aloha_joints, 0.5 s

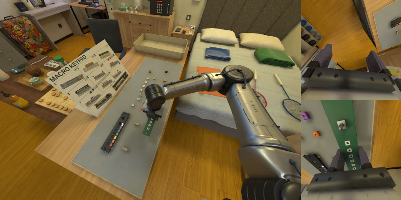R joints 89 46 -95 121 86 -85 126, 434 -175 76, 0 0 -100, -77 -64 0, 39. L joints 159 74 -129 117 118 -108 41, 351 407 337, 0 0 -100, 0 -100 0, 94. Torso joints 280. Base. Head -30 54. Camera 223 -36 569, 51 -29 -81, -50 -87 0
[2.770, 1.297, -2.244, 2.046, 2.053, -1.882, 0.722, 1.00, 1.549, 0.803, -1.665, 2.118, 1.501, -1.480, 2.196, 0.41, 0.280, 0.000, 0.000, 0.000, -0.518, 0.947]

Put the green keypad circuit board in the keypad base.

[2.769, 1.297, -2.245, 2.046, 2.052, -1.882, 0.722, 1.00, 1.565, 0.969, -1.686, 2.096, 1.507, -1.467, 2.009, 0.31, 0.280, 0.000, 0.000, 0.000, -0.516, 0.947]
